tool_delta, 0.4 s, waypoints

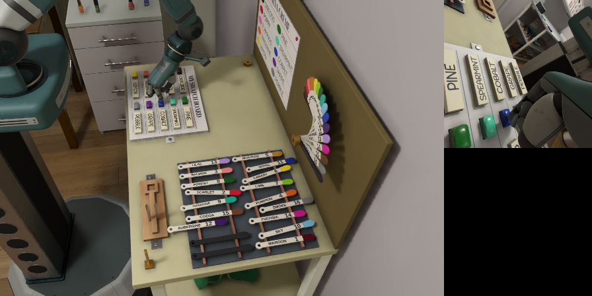R -177 798 918, -13 99 10, -71 -2 -71, 0, tips 21 44 80, 18 47 124, 6 44 75. Base. Camera 1633, 1 75 67, 100 -2 0

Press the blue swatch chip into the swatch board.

R503500517500500500500t500500500i500502500m500500500 B500500500
